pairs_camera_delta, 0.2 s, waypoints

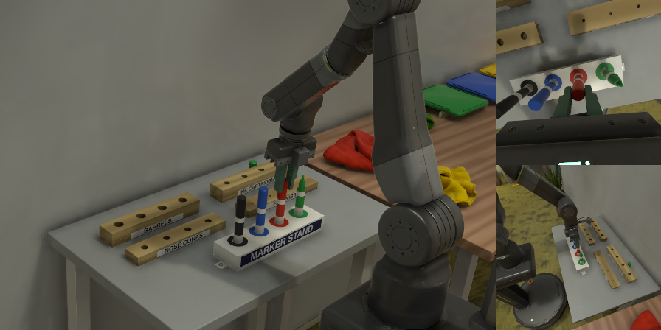R 83 46 1766, -14 85 51, 80 -21 57, 21. Base. Camera 960, 8 -89 -44

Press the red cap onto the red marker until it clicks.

position x=+1 y=+4 z=+0 rotation rx=-0.6 ry=+0.0 rz=-0.5 grip=-12 | base forward=+0 left=+0 turn_left=+0.0
